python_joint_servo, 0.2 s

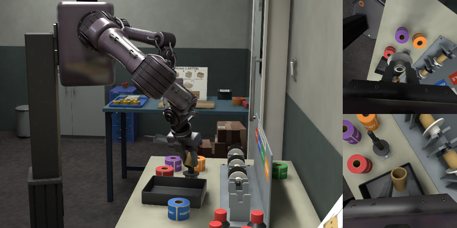R joints 44 64 -83 121 -38 -34 -103, 382 -146 119, 31 28 -91, 70 -72 2, 30. L joints 84 62 -93 123 -66 2 60, 385 145 252, 0 -35 -94, 100 0 0, 26. Torso joints 920. Base. Camera -69 -1638 614, 24 95 -20, 97 -25 0
right.servo_j([0.763, 1.110, -1.447, 2.110, -0.656, -0.586, -1.790])
right.gripper.move(0.030)
left.servo_j([1.459, 1.087, -1.630, 2.154, -1.157, 0.043, 1.045])
left.gripper.move(0.026)
torso.move(0.920)
base.move(0.000, 0.000, 0.000)

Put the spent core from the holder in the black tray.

right.servo_j([0.817, 1.080, -1.431, 2.056, -0.915, -0.551, -1.674])
right.gripper.move(0.027)
left.gripper.move(0.001)
